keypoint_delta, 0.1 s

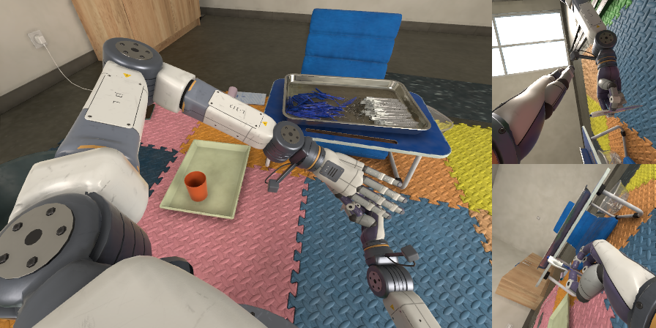R 285 524 386, -65 -14 74, 75 -2 66, 0, tips 19 36 106, 20 54 108, 6 45 62, -10 43 56, -22 42 51. L 268 430 350, 74 56 38, -51 9 86, 30, tips 55 -104 74, 27 -144 97, 4 -154 102, -18 -145 97, -40 -123 85. Base. Head 42 46. Camera 736, 0 72 70, 100 0 0

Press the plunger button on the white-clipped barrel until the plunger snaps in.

R500499500500501500500501500t501511494i501488492m500499501r500500500l500500500 L520500519478544467485530463t500500500i500500500m500500500r500501500l500501500 B500500500
